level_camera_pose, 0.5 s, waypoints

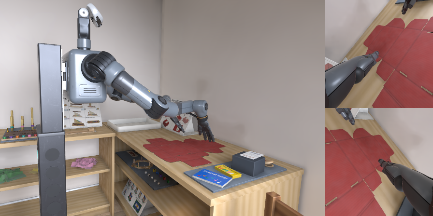R 237 363 1275, -21 95 -22, 63 30 71, 27, tips 59 103 74, 33 141 98, 6 152 102, -22 144 97. L 70 366 1558, -31 95 -6, -93 -31 -20, 28, tips 58 -103 74, 33 -143 97, 6 -153 101, -22 -141 101. Base. Camera 1216, 0 13 99, 100 -3 0
R559591569479595478563530571027t500500500i500500500m500500500r500500500 L518592640469595494407469480028t500500500i500500500m500500500r500500500 B500500500

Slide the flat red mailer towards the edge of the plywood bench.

R560602569479595478563530571028t499500500i500501498m500499500 L518603640469595494407469480029t501500500i500500501r500497495
